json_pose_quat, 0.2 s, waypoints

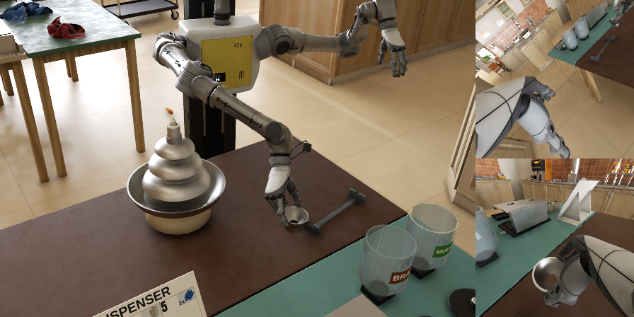R 884 -58 107, 41 32 -86, 57 -82 -3, 44, tips 12 10 134, 16 93 136, 7 48 69, -11 45 61. L 386 576 292, 0 0 -100, -100 0 0, 104, tips 9 10 133, 25 -112 135, 7 -113 135, -11 -113 131. Base. Camera 1855 -613 1022, -78 30 -55, 35 94 2
{"right": {"position": [0.884, -0.058, 0.107], "rotation": [0.095, -0.920, -0.286, -0.252], "gripper": 0.044, "thumb": [0.012, 0.010, 0.134], "index": [0.016, 0.093, 0.136], "middle": [0.007, 0.048, 0.069], "ring": [-0.011, 0.045, 0.061]}, "left": {"position": [0.386, 0.576, 0.292], "rotation": [0.001, 0.707, -0.707, 0.000], "gripper": 0.104, "thumb": [0.009, 0.010, 0.133], "index": [0.025, -0.112, 0.135], "middle": [0.007, -0.113, 0.135], "ring": [-0.011, -0.113, 0.131]}, "base": [0.000, 0.000, 0.000]}

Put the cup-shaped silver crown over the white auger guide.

{"right": {"gripper": 0.030, "thumb": [0.011, 0.026, 0.132], "index": [0.017, 0.076, 0.135], "middle": [0.007, 0.047, 0.069], "ring": [-0.011, 0.046, 0.060]}, "left": {"position": [0.386, 0.575, 0.293]}, "base": [0.000, 0.001, 0.000]}
